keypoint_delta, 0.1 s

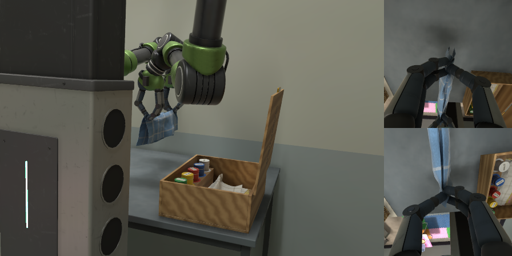R -131 175 1148, 0 100 0, 94 0 -35, 0, tips 0 -10 142, 12 2 144, -12 2 145. L -66 176 1332, -1 100 1, 94 1 -34, 0, tips 0 6 141, 12 -7 145, -12 -5 145. Base. Camera 1200, 1 18 98, 100 -5 0

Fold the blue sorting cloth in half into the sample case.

R508500468499499499499499499t500515492i500488494m500486493 L507500467501500499501500499t500486493i500515492m500514494 B500500500
